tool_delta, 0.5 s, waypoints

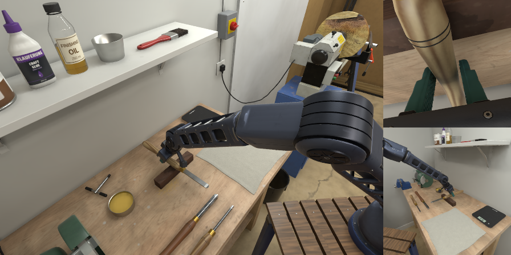R -145 742 645, -36 88 31, -66 0 -76, 33. Camera 1682, -2 66 75, 100 4 0

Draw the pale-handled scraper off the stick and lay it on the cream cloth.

R535430458490500481467
